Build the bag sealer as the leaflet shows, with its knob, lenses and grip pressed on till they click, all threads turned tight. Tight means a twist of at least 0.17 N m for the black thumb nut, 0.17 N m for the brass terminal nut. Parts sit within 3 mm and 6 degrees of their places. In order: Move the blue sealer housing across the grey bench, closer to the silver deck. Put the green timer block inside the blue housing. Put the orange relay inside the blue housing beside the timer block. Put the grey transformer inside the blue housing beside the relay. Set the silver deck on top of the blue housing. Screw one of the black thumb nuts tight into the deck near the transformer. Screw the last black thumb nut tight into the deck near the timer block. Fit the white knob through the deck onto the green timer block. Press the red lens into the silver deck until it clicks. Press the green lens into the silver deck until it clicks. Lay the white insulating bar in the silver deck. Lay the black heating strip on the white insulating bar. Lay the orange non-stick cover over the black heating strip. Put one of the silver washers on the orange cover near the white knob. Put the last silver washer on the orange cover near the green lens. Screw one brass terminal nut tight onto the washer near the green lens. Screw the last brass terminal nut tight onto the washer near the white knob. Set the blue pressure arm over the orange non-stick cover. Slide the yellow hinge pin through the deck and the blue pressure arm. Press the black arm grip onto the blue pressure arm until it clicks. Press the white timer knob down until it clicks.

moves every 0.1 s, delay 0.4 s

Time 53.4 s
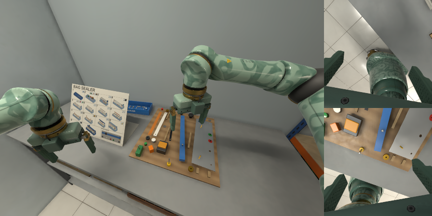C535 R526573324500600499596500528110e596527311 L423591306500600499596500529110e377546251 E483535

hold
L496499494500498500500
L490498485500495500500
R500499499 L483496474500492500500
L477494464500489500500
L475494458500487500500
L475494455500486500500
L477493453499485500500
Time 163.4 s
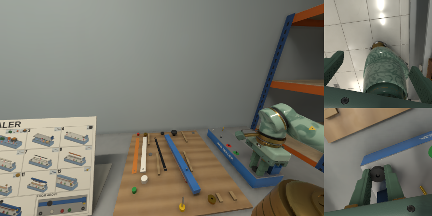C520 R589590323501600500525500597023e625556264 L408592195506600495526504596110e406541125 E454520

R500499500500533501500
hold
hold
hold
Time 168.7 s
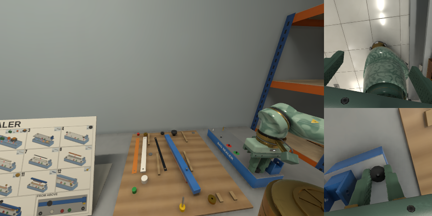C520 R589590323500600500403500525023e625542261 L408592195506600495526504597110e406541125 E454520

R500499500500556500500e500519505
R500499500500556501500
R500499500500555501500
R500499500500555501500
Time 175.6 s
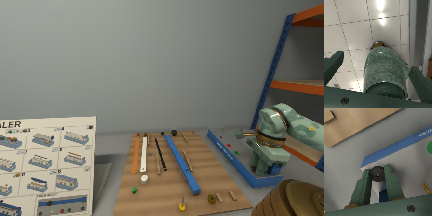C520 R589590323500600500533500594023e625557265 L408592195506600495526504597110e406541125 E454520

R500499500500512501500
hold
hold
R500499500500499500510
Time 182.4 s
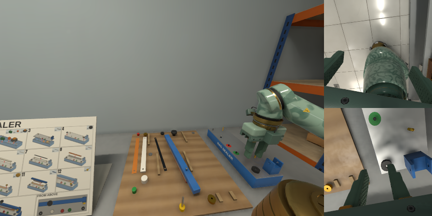C520 R582575331500600500600500508033e624551281 L408593195506600495526503597110e406541126 E454520

R461503536501491500503
R461504536500491501500
R461505536500491501500
R461506535501490500500
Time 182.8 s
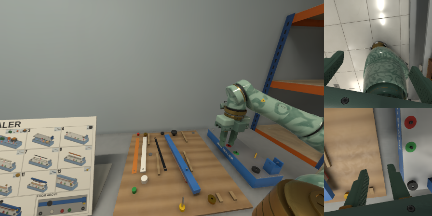C520 R565576346500600500598500521033e616548303 L408592195506600495526504596110e406541125 E454520

R461507535502490500500
R461507535501490500500
R461506535501491501500
R461507536501491501500e461495525
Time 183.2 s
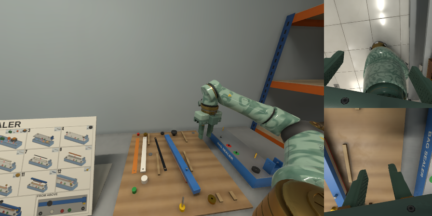C520 R548578361500600499594500534036e602546321 L408592195506600495526504596110e406541125 E454520

R462507536501490500500
R462505536502490500500
R462506535501491500503
R462507535501490501500
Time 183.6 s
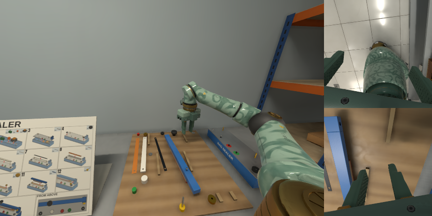C520 R532581377500600499588501547036e586544334 L408592195506600495526504596110e406541125 E454520

R463509534501491501500
R464511533502492500500
R473515525502495500500
R486519514
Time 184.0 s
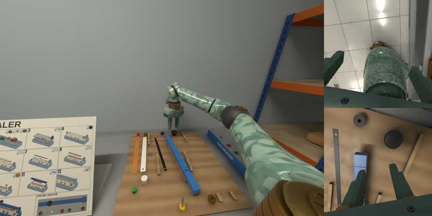C520 R515584392500600499581501559039e564543342 L408592195506600495526504596110e406541125 E454520

R496516507
R500508503
hold
hold
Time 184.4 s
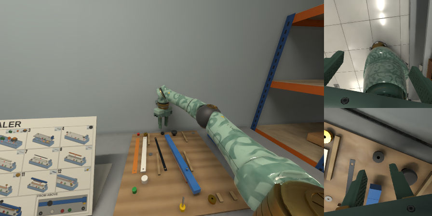C520 R504591403500600499576501565039e544544344 L408593195506600495526504596110e406541125 E454520

hold
hold
hold
hold
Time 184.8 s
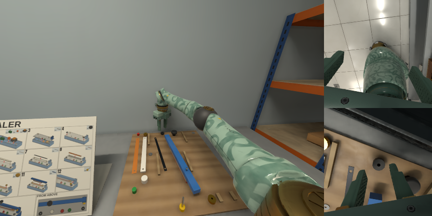C520 R503593404500600500576500565039e543545344 L408592195506600495526504597110e406541125 E454520

hold
R501506500
R501514500
R501518500
R500518500
R500514499
R500509499
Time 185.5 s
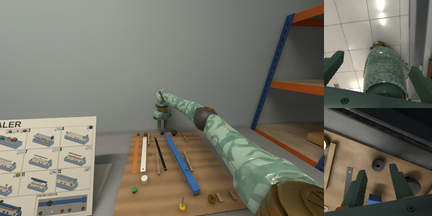C520 R504596404500600500576500565039e544546344 L408592195506600495526504597110e406541125 E454520

R501504500
hold
hold
R500499499500500500462
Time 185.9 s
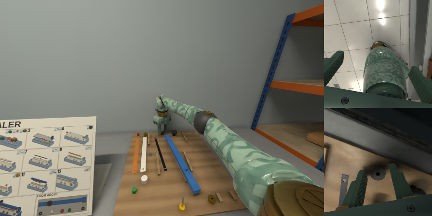C520 R504602403500600500576500565039e544550344 L408592195506600495526504596110e406541125 E454520

hold
hold
hold
R500499500
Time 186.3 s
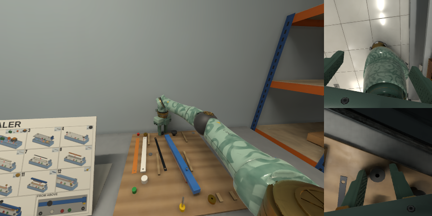C520 R504603403500600500576500565024e544550344 L408592195506600495526504597110e406541125 E454520

R500494500
R500488500
R501480499
R501474499
R501471500
R500471499
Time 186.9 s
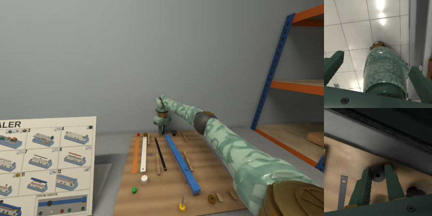C520 R504601403500600500576500565024e544549344 L408592195506600495526504596110e406541125 E454520

R500477499
R501484500
R500492500
hold
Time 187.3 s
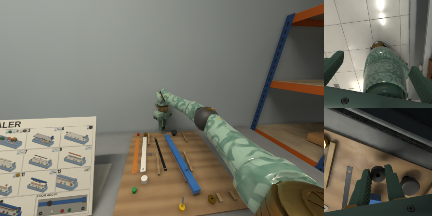C520 R504590404500600500576500565024e543543344 L408592195506600495526504597110e406541125 E454520

hold
hold
R510498499500497500500
R522495498500494500500
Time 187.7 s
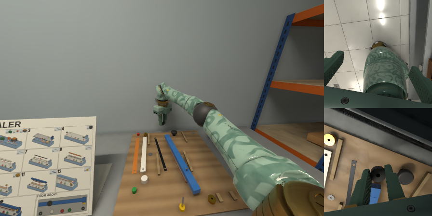C520 R504585404500600500576500565024e542540343 L408592195506600495526504596110e406541125 E454520

R534492497500492500500
R542491496500490500500
R547490496500489500500
R550490496500488500500
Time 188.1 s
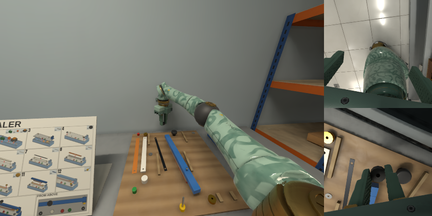C520 R508584403500600500573500568024e547540343 L408593195506600495526503596110e406541125 E454520

R550490496500488500500
R550490495500488500500
R550490495500488499500
R550490496500488499500
